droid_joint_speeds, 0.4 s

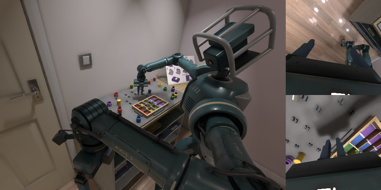R joints 101 56 -113 97 -86 76 -75, 474 -312 79, 0 0 -100, -91 -41 0, 17. L joints -8 108 17 103 109 -93 17, 375 450 246, 0 0 -100, 0 -100 0, 110. Torso joints 357. Base. Camera 221 643 650, 20 -84 -51, -96 -28 8

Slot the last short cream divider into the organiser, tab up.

[-0.08, -0.02, 0.05, -0.60, 0.11, 0.03, 0.12, 0.84, 0.00, 0.00, 0.00, 0.00, 0.00, 0.00, 0.00, 0.00, 0.000, 0.000, 0.000, 0.000]
